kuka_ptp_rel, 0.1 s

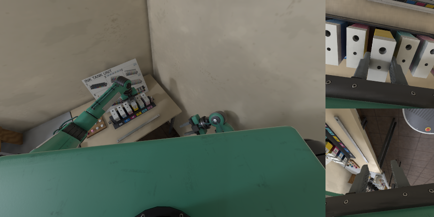R joints -21 24 -4 130 -121 86 -101, 316 -160 185, 4 67 -74, -82 -40 -41, 44. L joints 36 24 -48 82 42 -92 66, 603 181 115, -1 0 -100, 47 -88 0, 36. Torso joints 855. Base. Head -6 61. Camera 120 -7 828, 49 -5 -87, -11 -99 0

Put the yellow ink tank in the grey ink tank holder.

L: GRIP(0.0)
